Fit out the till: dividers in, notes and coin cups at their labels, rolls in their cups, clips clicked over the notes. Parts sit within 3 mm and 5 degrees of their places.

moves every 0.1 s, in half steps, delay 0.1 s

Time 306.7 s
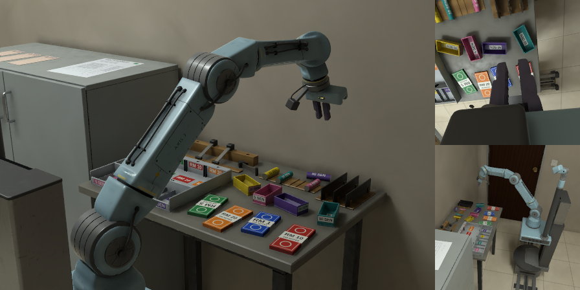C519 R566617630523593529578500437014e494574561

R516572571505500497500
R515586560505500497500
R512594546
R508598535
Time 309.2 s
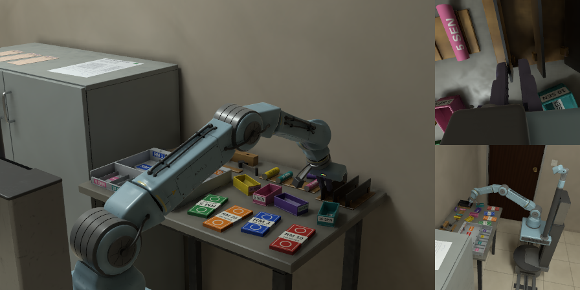C519 R574678650525592532578501437014e507606578

R500502500
hold
hold
hold
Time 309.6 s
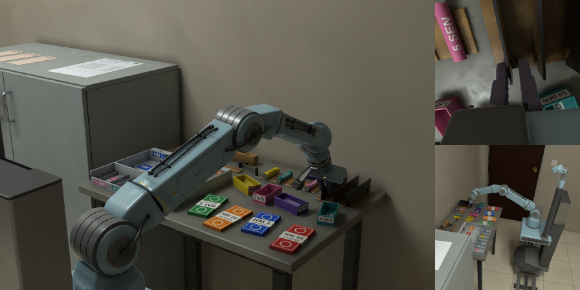C519 R574678650525591532578501437014e508606578

R500500500500500500486
hold
hold
hold
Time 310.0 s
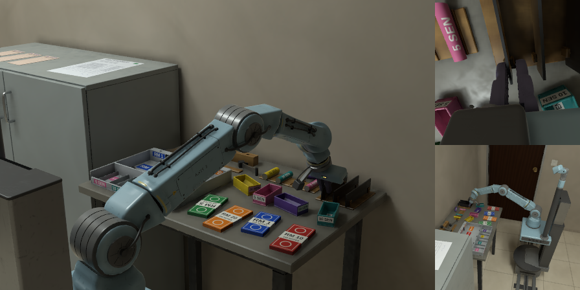C519 R574678650525591532578501437003e508606578

hold
hold
hold
hold
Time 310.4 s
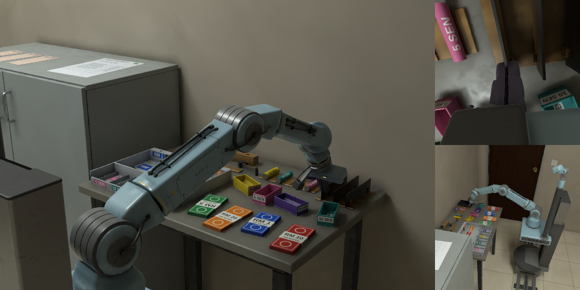C519 R574678650525591532578501437002e508606578

R500494500
R500482500
R500468500
R500462500
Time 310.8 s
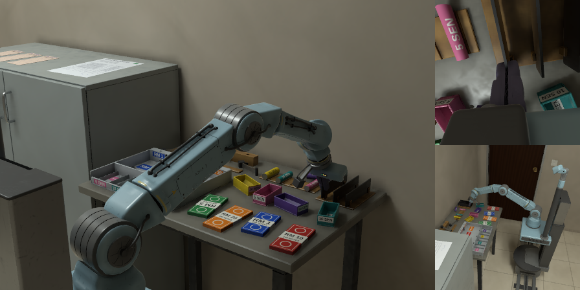C519 R574673650525591532578501437002e507605577

R492456502
R481448503
R460444506
R437454510e463440491
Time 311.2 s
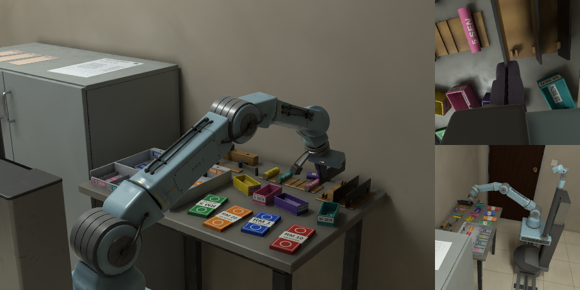C519 R568663651525591532578501437002e503597576

R416466514
R404476516
R398484517
R395490516
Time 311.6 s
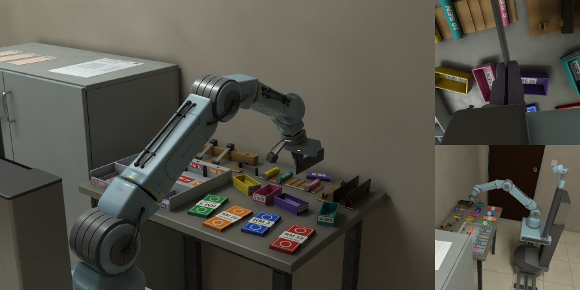C519 R549658654525591532578501437002e491584576

R397496516
R397500516
R395500516
R396500518
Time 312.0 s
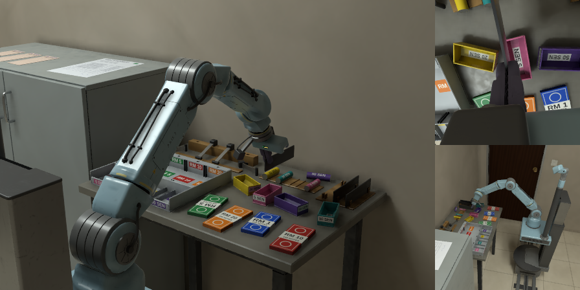C519 R527657658525591532578501437002e477576577

R396500518
R393500517
R393498517
R395500516
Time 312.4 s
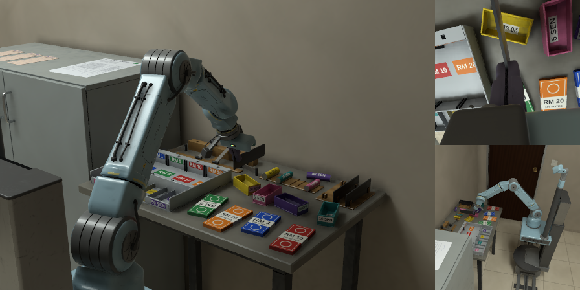C519 R504657662525591532578501437002e463571579

R397502516
R395502516
R398504517
R399506516
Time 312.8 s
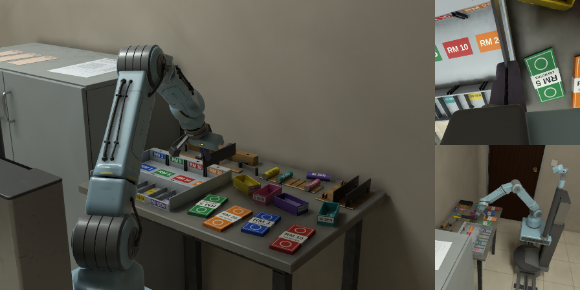C519 R478658666525592532578500437002e449570581

R410508515
R427510513
R446512509
R463516507
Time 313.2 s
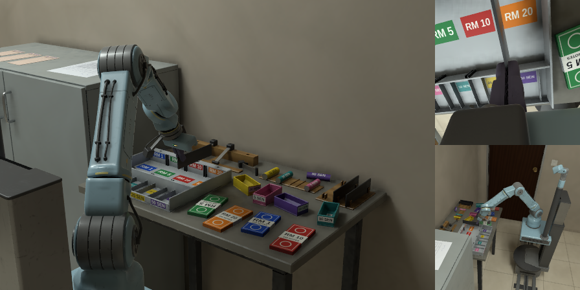C519 R465660668525592532578500437002e439571583

R477514504
R489510501
R496506500
hold
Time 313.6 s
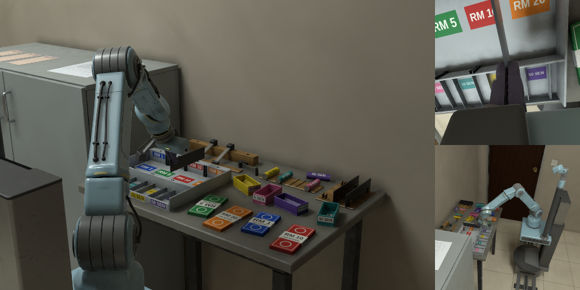C519 R461662669525592531578500437002e437572584

hold
hold
R504506498
R505514497
R505514497
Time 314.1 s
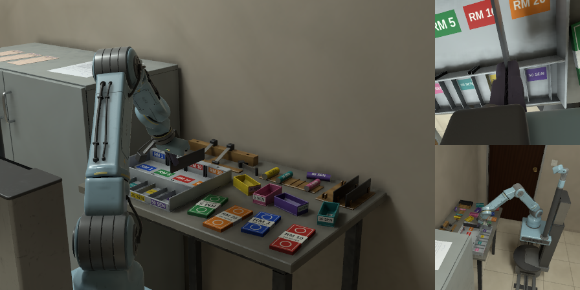C519 R462664668525592532578500437002e437572585

R502510499501500497500
R502508499
R500510500
R503516501
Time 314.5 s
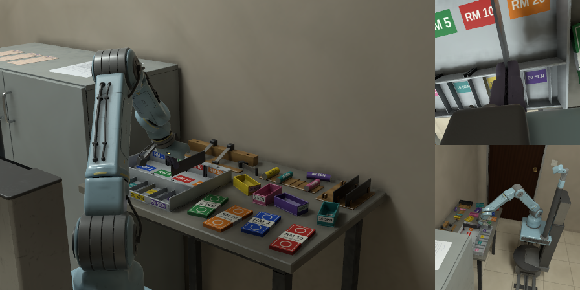C519 R462666668526591532578500437002e437573586

R500522500
R500530500
R500536500
R500538500
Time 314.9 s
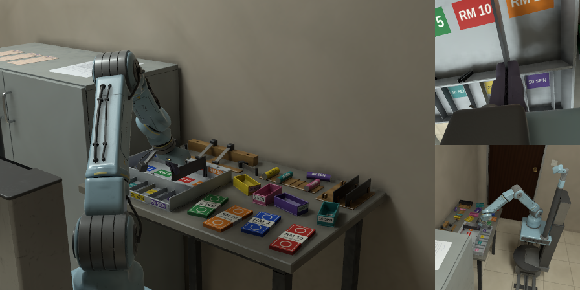C519 R462672668526591532578500437002e436576588

R500532500
R500522500
R500516500
R500508500
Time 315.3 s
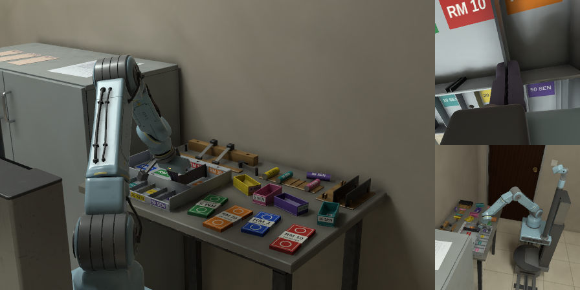C519 R462678668526591532578500437002e436578591

hold
hold
R500500500500500500510
R500500500500500500508
hold
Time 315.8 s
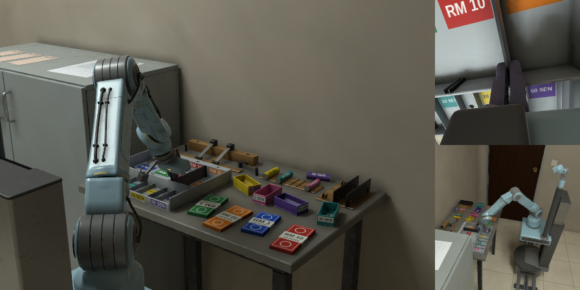C519 R462678668526591532578500437014e436578591

hold
R500494500
R498480501
R501460502
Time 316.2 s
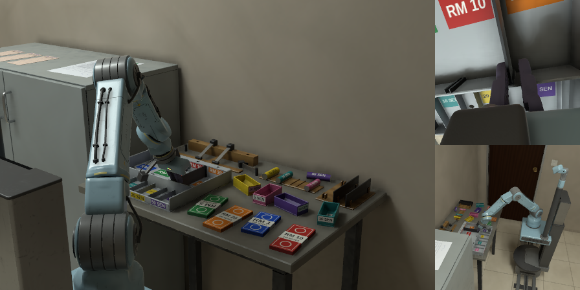C519 R462675668526591532578500437014e436578590

R504446500
R522444495
R544450489
R569460485
